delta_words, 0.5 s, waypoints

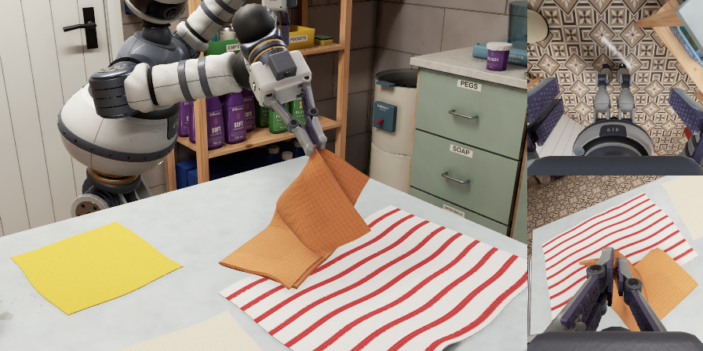R 68 283 820, 37 62 -69, -93 21 -31, 3. L 26 255 1390, 0 100 0, -16 0 -99, 120. Camera 451, 0 38 93, 100 1 0

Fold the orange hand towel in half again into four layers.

R right 1 down 1 near 2 tipaway 2 cw 20 tipright 1 close 3 L right 0
